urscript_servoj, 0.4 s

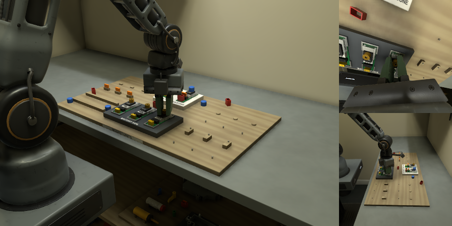R joints 10 14 124 0 42 -36, 420 -60 58, 1 0 -100, 44 -90 0, 12. Torso joints 462. Base. Camera -215 -549 426, 72 54 -43, 59 -81 -2
servoj([0.1663, 0.2437, 2.1601, 0.0048, 0.7333, -0.6303])
rq_move(221)
set_torso([0.462])
set_base([0.000, 0.000, 0.0000])

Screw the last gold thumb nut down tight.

servoj([0.1661, 0.2438, 2.1602, 0.0044, 0.7331, -0.6248])
rq_move(181)
